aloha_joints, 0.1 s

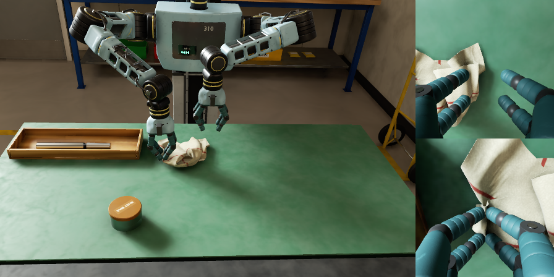R joints 111 28 -125 94 106 -61 -32, 505 -117 18, 7 4 -100, 0 100 4, 0, tips 19 -7 132, 19 9 132, -19 8 132, -19 -7 132. L joints 112 21 -110 99 -71 76 161, 442 35 88, 0 0 -100, 1 100 0, 36, tips 18 26 131, 19 -26 131, -19 -26 131, -19 25 131. Torso joints 656. Base. Camera 1448 -41 706, -83 6 -56, 4 100 4
[1.950, 0.368, -1.918, 1.720, -1.244, 1.325, 2.813, 0.32, 0.018, 0.026, 0.131, 0.019, -0.026, 0.131, -0.019, -0.026, 0.131, -0.019, 0.025, 0.131, 1.931, 0.492, -2.176, 1.649, 1.843, -1.064, -0.557, 0.00, 0.019, -0.007, 0.132, 0.019, 0.009, 0.132, -0.019, 0.008, 0.132, -0.019, -0.007, 0.132, 0.656, 0.000, 0.000, 0.000]

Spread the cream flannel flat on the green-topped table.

[1.950, 0.368, -1.918, 1.718, -1.243, 1.325, 2.811, 0.32, 0.018, 0.026, 0.132, 0.019, -0.026, 0.131, -0.019, -0.026, 0.131, -0.019, 0.026, 0.131, 1.926, 0.481, -2.174, 1.646, 1.840, -1.061, -0.548, 0.00, 0.018, -0.007, 0.131, 0.019, 0.007, 0.131, -0.019, 0.001, 0.131, -0.019, -0.001, 0.131, 0.655, 0.000, 0.000, 0.000]
